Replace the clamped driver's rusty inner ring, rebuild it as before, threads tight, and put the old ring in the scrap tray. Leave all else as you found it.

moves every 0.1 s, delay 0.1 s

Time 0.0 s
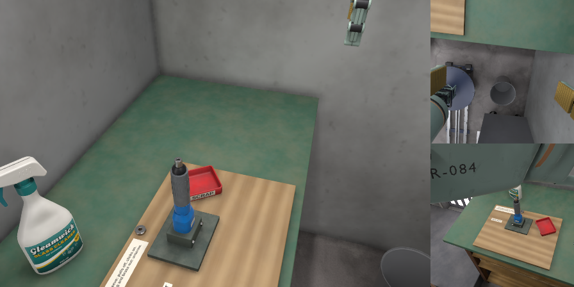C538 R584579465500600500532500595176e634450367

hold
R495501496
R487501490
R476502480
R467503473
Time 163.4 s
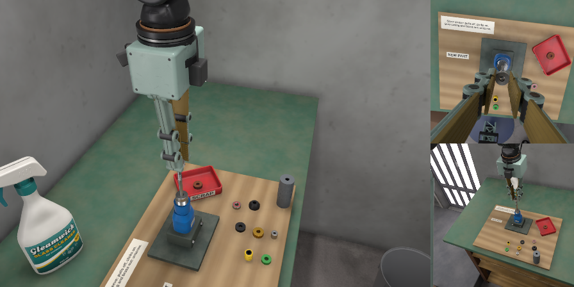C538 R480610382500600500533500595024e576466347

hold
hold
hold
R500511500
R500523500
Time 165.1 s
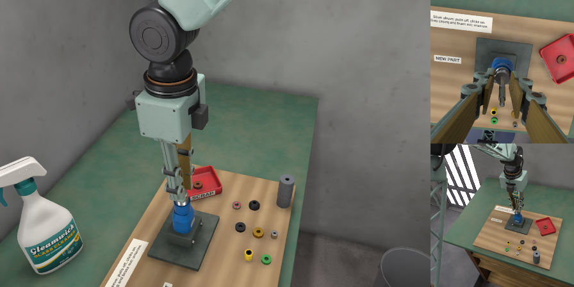C538 R480631382500600500533500595041e567473350

hold
hold
hold
R510500497
R522500495
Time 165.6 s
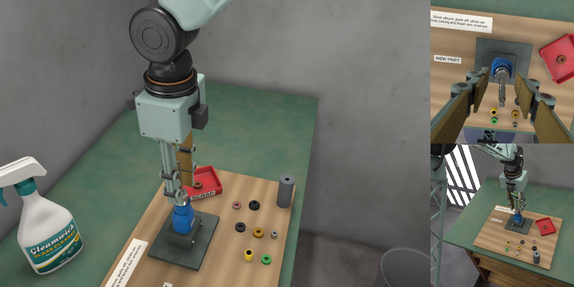C538 R481631381500600500533500595048e568472350

R535506495
R542515499500500500497
R543527504500499500500
R540534508
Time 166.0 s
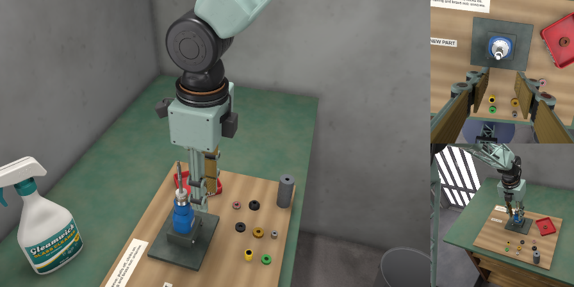C538 R498637381499600500532500595048e574468350

R535539512
R530542514
R524544515
R519543514
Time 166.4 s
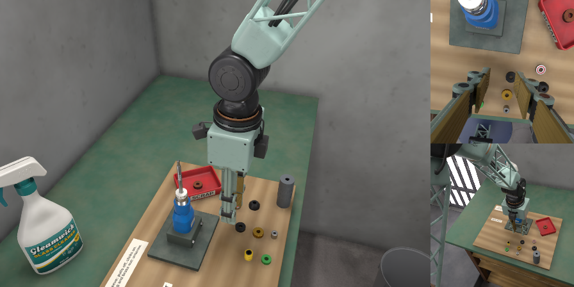C538 R511655386499600500532501595045e571472358

R512534510
R506524505
R502512501
hold
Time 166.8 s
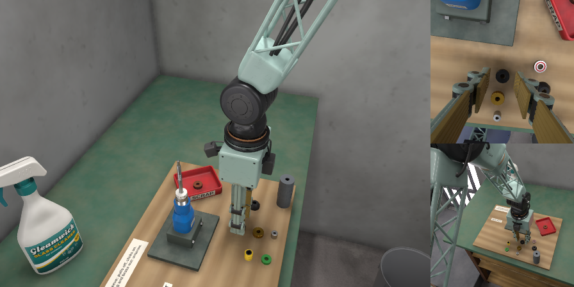C538 R514666389500600500532501595045e565478364

hold
hold
R500504500
R500507500
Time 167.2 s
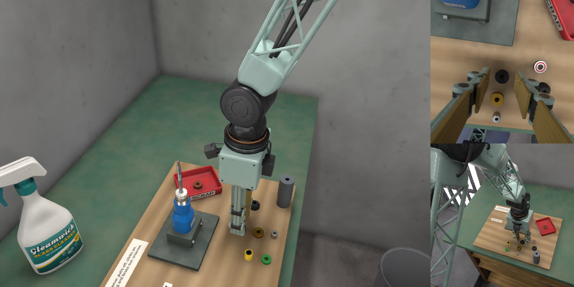C538 R514666389500600500532500595045e565478363

R500507500
R500505499
hold
R500502500
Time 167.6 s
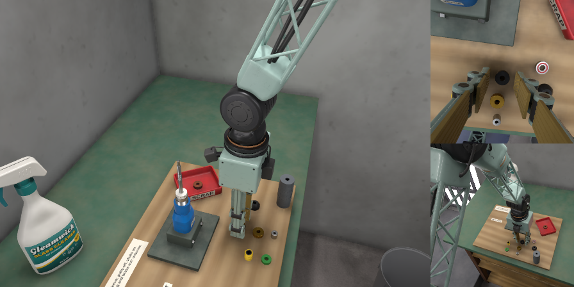C538 R514669389500600500532500595045e564480364

hold
R500500500500500500475
hold
hold
hold
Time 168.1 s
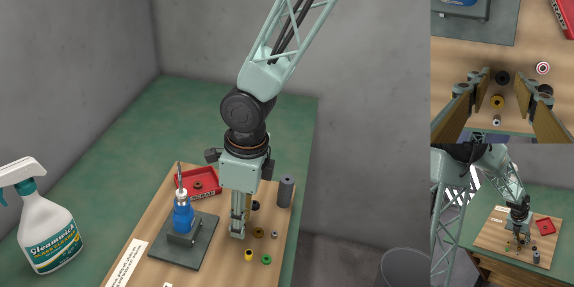C538 R514669389500600500532500595042e564480364

hold
hold
hold
hold
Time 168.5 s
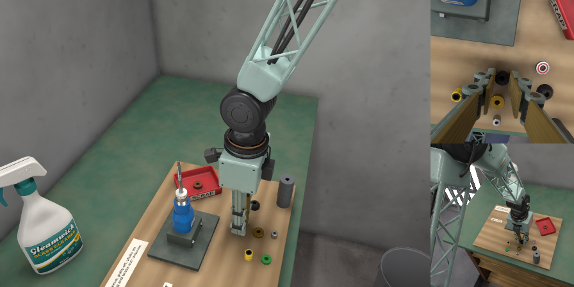C538 R514669389500600500532500595025e564480364

R500495500
R500485500
R499471500
R498458500
R497449499
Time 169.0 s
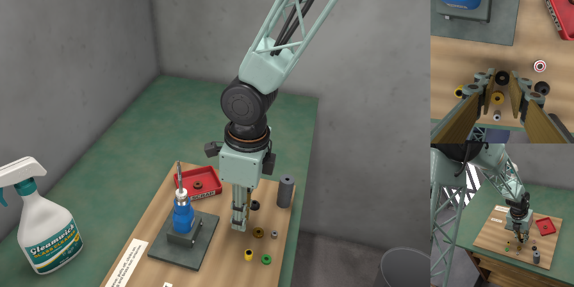C538 R514661389499600500532500595025e571473360

R495446499
R492447498
R490447498
R487448497
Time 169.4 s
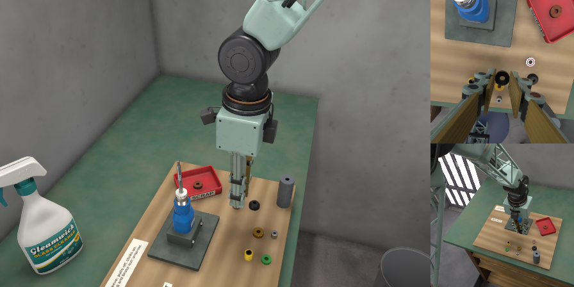C538 R511635388499600501532500595025e583463353

R484449497
R478451496
R474453495
R468457493
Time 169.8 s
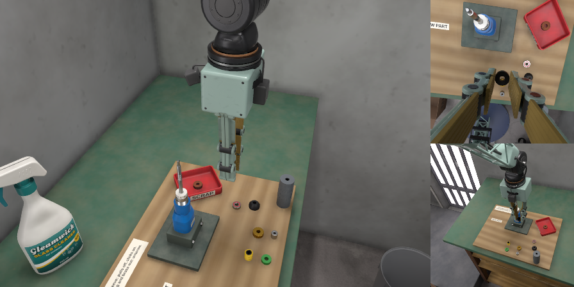C538 R504616387500600501532500595025e589459348

R463463492
R459474491
R458487491
R464500493
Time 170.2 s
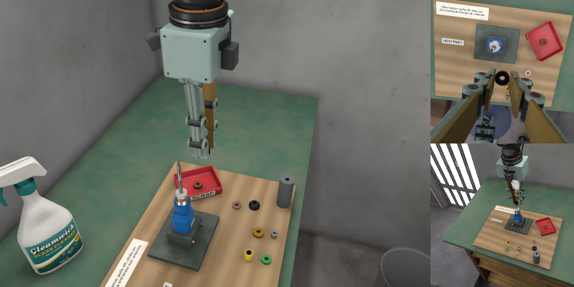C538 R489602383501600500532499595025e583462346

R477510496
R489512498
hold
R500502500
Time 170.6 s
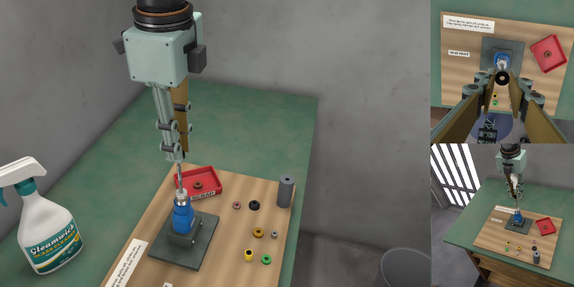C538 R480605382501600500532500595025e578465346

hold
R500501500
hold
hold
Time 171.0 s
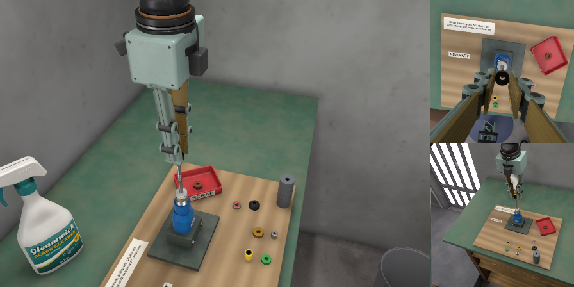C538 R480605382500600500532500595025e578465346

R500501500
hold
hold
hold
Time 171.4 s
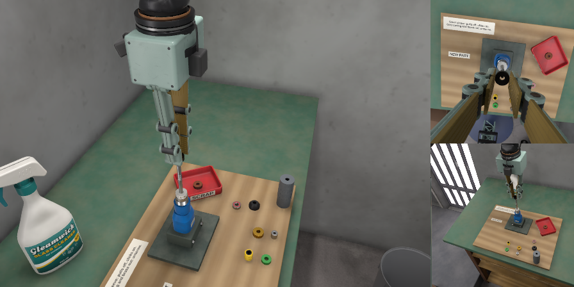C538 R480606382500600500532500595025e578465346

hold
R500502500
R500504500
R500505500
R500505500
R500505500
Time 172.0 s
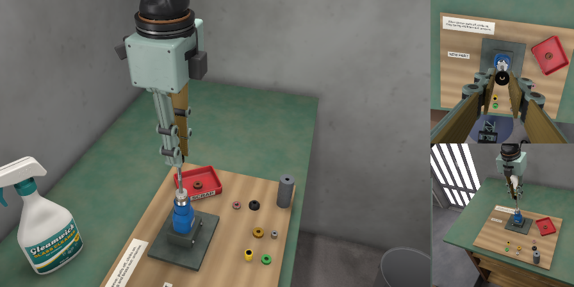C538 R480607382500600500532500595025e577465346

R500505500
R500504500
R500504500
R500505500
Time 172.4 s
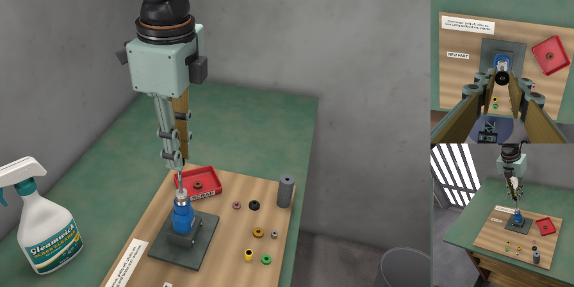C538 R480609382500600500532500595025e576466347

R500505500
hold
hold
hold
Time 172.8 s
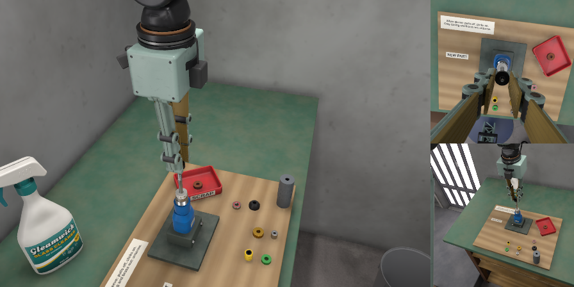C538 R480611382500600500532500595025e576466347

hold
hold
R500499500
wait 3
R500510500
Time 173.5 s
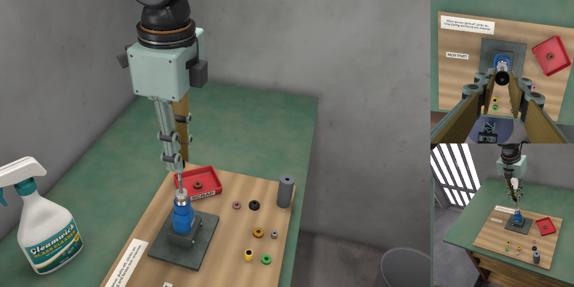C538 R480610382500600500532500595025e576466347

R500521500
R500533500
R500535500
R500531500
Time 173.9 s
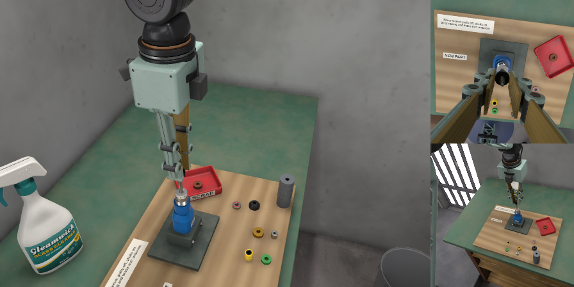C538 R480622382500600500532500595025e571470349

R500523500
R500513500
R500506500
hold
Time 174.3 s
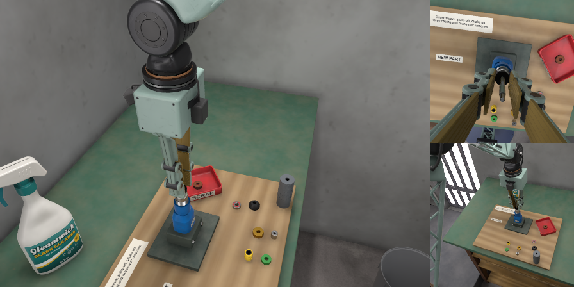C538 R480629382500600500532500595025e568472350

R500501500500500500523
hold
hold
hold
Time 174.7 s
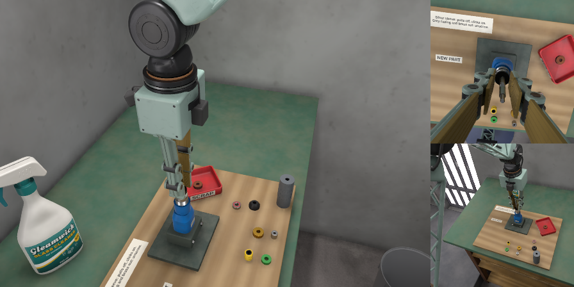C538 R480629382500600500532500595042e568472350

hold
hold
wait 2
R510501497
R521503493
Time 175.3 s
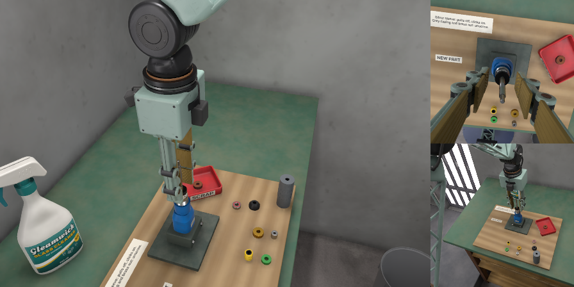C538 R480629382500600500532500595048e569472350

R534511488
R539521486500500500489
R542530485
R541533485
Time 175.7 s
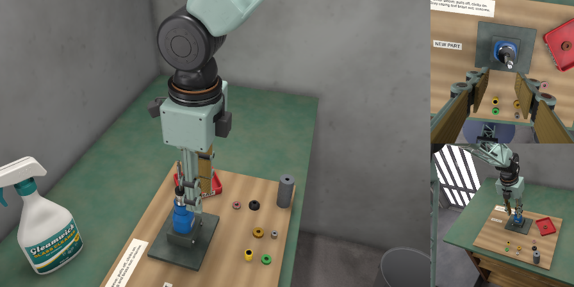C538 R497638376499600500532500595037e574467348

R539535486
R537537487
R534538488499501499500
R529536489
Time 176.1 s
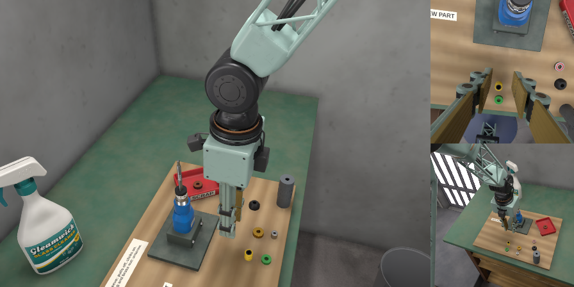C538 R511651371499600500532500595037e572469348

R518530493
R508522496
R502511499
R501504500
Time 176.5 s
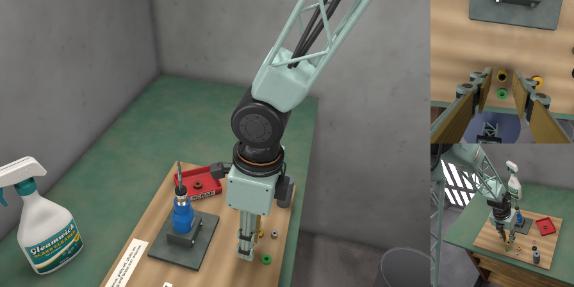C538 R517663368499600500533500595037e567473350

hold
hold
R500504500
R500509500
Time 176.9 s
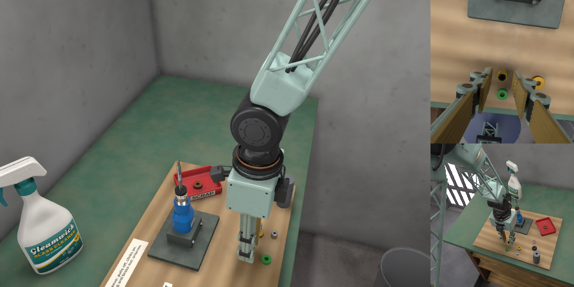C538 R517663368500600500533500595037e567473350

R500511500
R500509500
R500506500
R500505500
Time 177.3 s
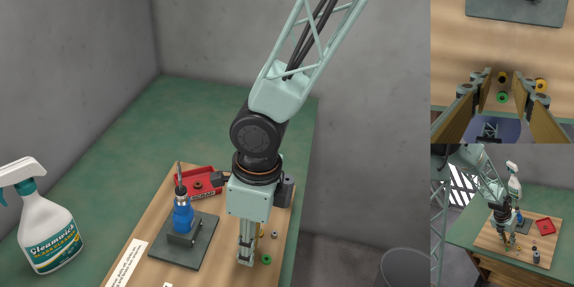C538 R517667368500600500533500595037e564476351

R500503500
R500502500
hold
R500500500500500500475
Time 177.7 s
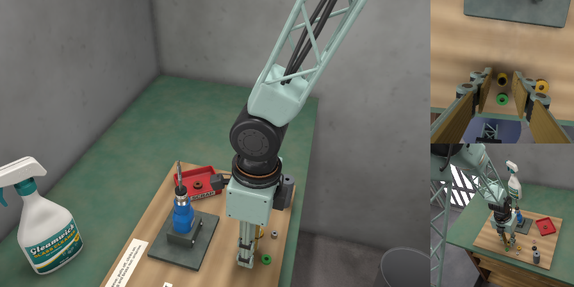C538 R517668368500600500533500595037e563476352

hold
hold
hold
hold
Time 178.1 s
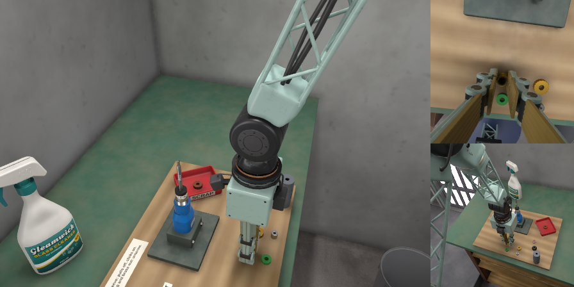C538 R517668368500600500533500595018e563476352

hold
R500498500
R500490500
R499478500
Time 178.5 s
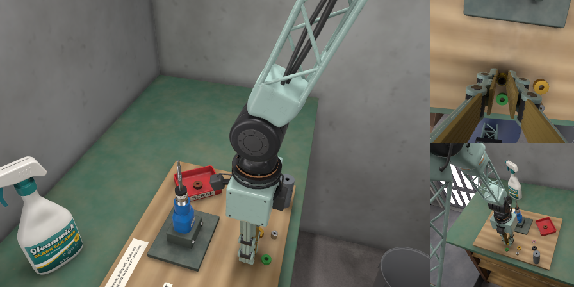C538 R517668368500600500533500595018e564475351

R497463501
R493453502
R488448504
R484448506
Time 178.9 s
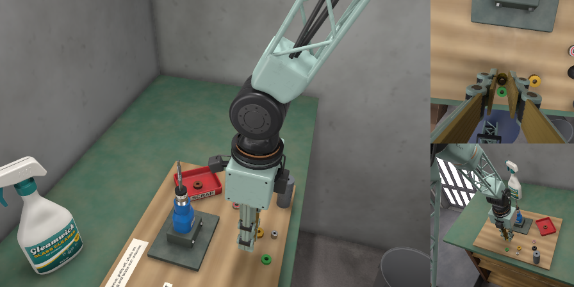C538 R515652368499600500533500595018e576466347

R481449507500500499500
R478450508
R474452509
R472454510
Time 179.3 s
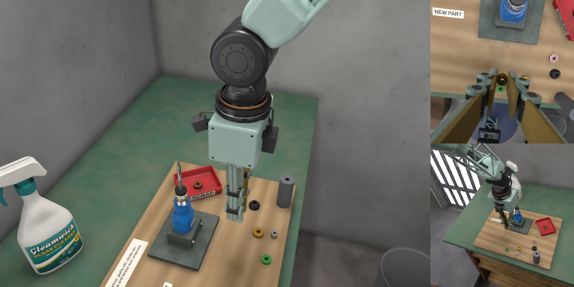C538 R506627372500600500532500595018e585460343

R470456511
R468456512
R465459512
R463464513
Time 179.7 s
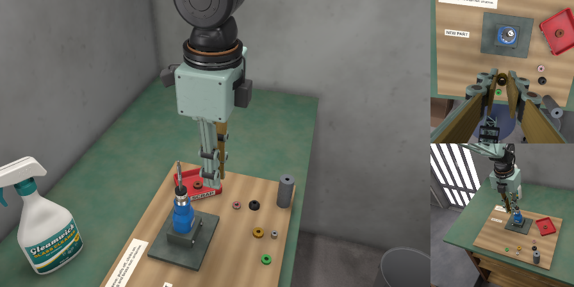C538 R495611376500600500532500595018e586460343

R465475512
R471487511
R480502507
R490510504
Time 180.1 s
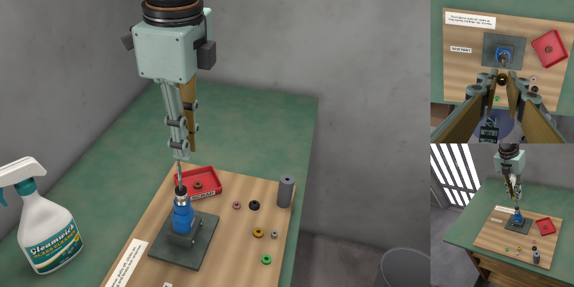C538 R482602381501600500532500595018e579464346

R496510501
hold
hold
hold
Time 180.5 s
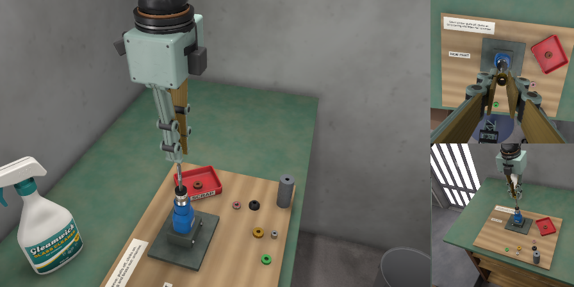C538 R480605382500600500532500595018e578464346

hold
R499502501
R499504501
R499505501
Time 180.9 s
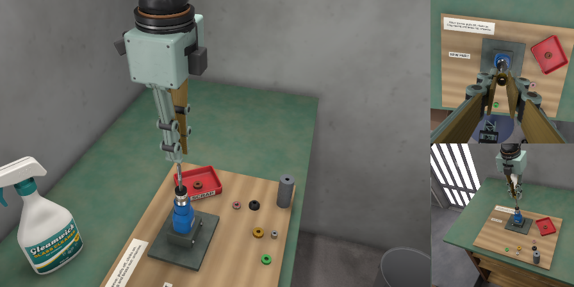C538 R480605382500600500532500595018e578465346

R500505500
R500505500
R500505500
R501505500
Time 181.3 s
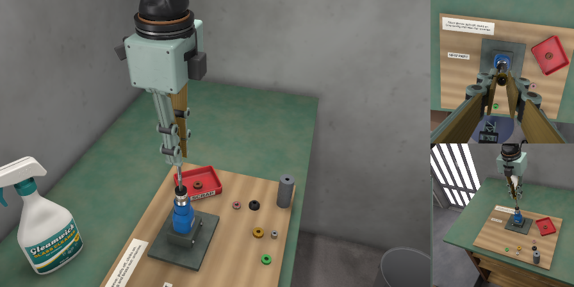C538 R480608382500600500533500595018e577465347

R501505500
R500505500
R499504500
hold
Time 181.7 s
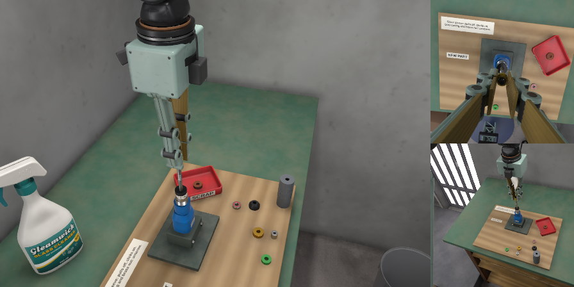C538 R480610382500600500533500595018e576466347

R500501500
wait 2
R500509500
R500519500
R500530500
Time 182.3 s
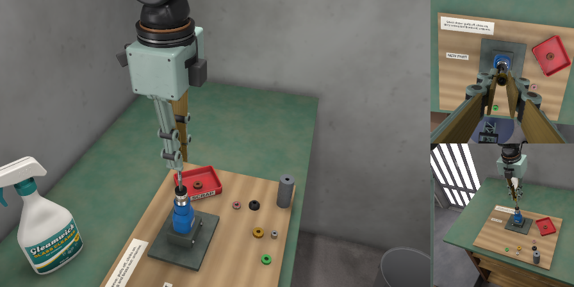C538 R480612382500600500533500595018e574467348

R500532500
R500527500
R500519500
R500510500
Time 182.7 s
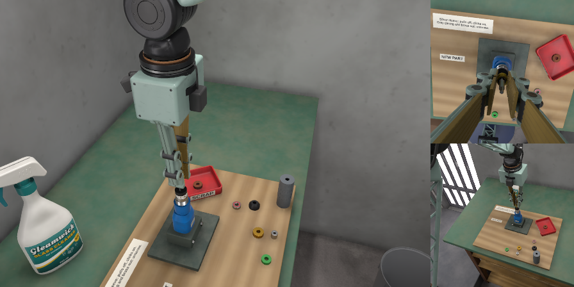C538 R480625382500600500533500595018e569471349

R500506500
hold
R500501500500499500530
hold
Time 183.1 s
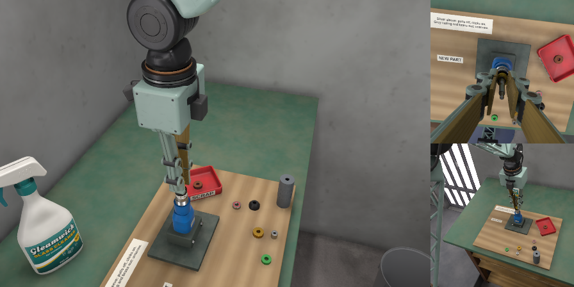C538 R480626382500600500532500595018e569471350

R500500500500500500500
hold
hold
hold
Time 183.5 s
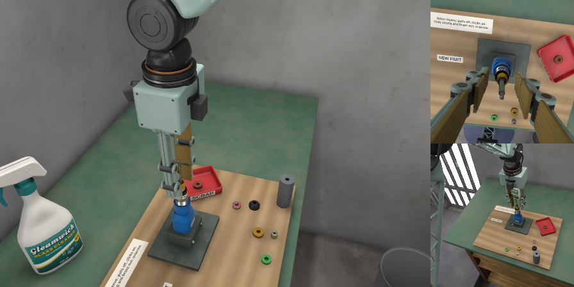C538 R480626382500600500532500595048e569471350

hold
hold
R510501496
R522504493
R534511489
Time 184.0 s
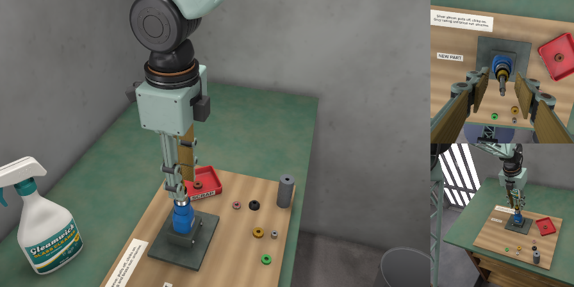C538 R484627380500600500532500595048e571469349

R541520487500500500494
R544528485
R544530486
R542533486
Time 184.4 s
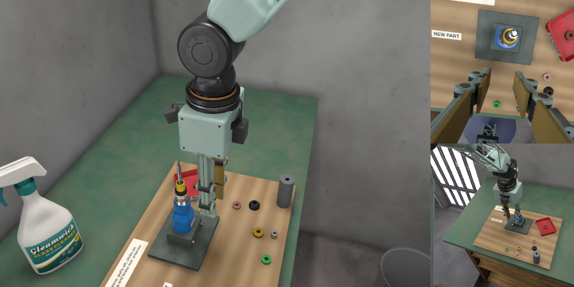C538 R504640374499600501532500595042e577465347

R541534487
R540536487
R539537487
R535536488
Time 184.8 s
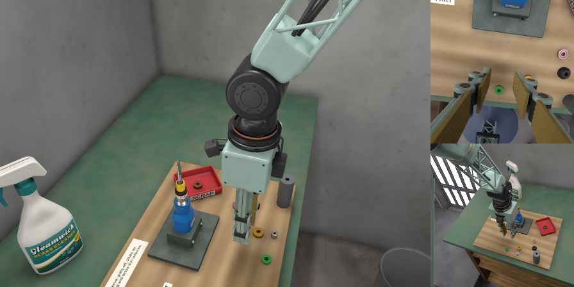C538 R519653369499600500532500595042e575466348

R531534490
R520528494
R509520497
R502511499
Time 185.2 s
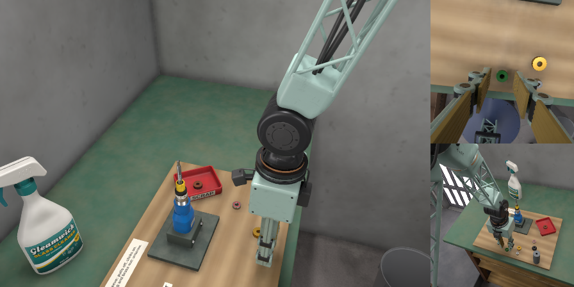C538 R527665366499600500532500595042e570471350

hold
hold
hold
R500503500
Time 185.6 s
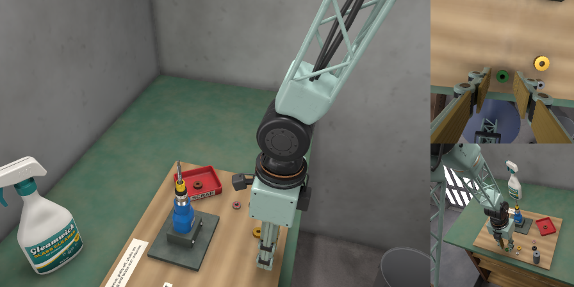C538 R528666366500600500532500595042e569472350

R500506500
R500507500
R500505500
R500503500
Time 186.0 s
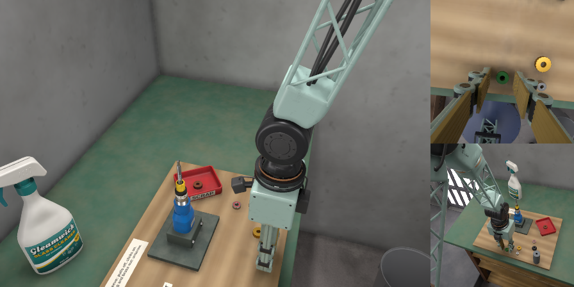C538 R528669366500600500532500595042e567473351

hold
R500501500
R500500500500500500475
hold
